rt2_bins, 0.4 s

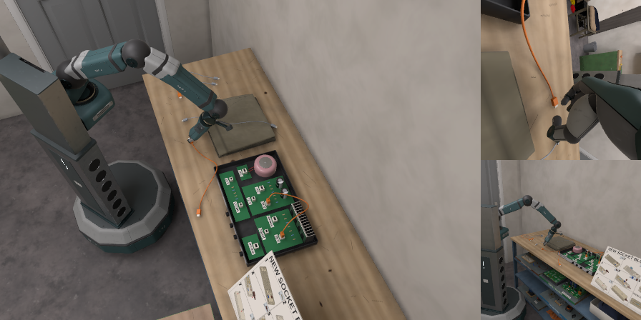R 248 -439 56, 43 39 -81, -89 34 -31, 16, tips 17 25 106, 17 69 108, 6 44 74. Base. Camera -529 -1149 1410, 47 30 -83, 54 -84 0

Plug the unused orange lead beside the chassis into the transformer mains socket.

0 113 151 118 168 167 107 212 128 128 128 128 128 128 128 128 128 128 128 128
